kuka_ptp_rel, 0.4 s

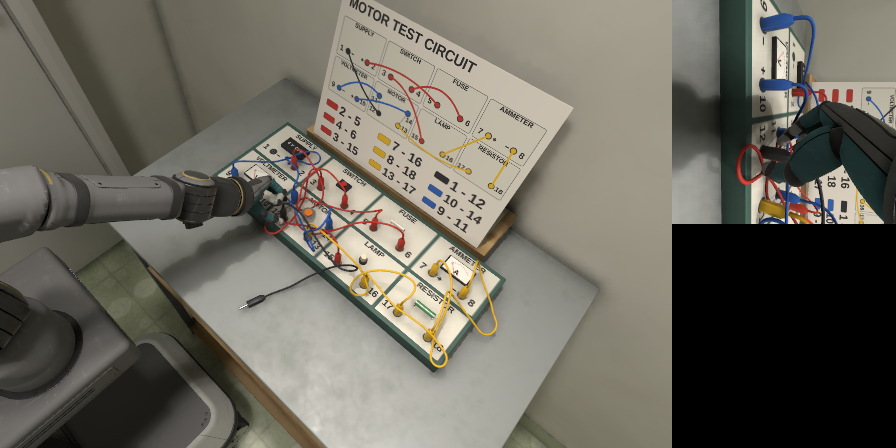R joints 67 15 53 123 58 -2 -121, 515 -127 55, 29 -49 -82, 86 50 1, 15, tips 13 21 105, 13 59 105, 5 37 62. Torso joints 426. Base. Camera 219 -493 744, 42 33 -84, 67 -74 4

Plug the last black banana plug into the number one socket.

PTP_REL {A1 -8.54, A2 -6.55, A3 -9.16, A4 0.63, A5 0.12, A6 4.65, A7 4.44}
GRIP(12.9)
SET_thumb({thumb_x -0.5, thumb_y 1.1, thumb_z -0.2})
SET_index({index_x 0.0, index_y -2.1, index_z 0.1})
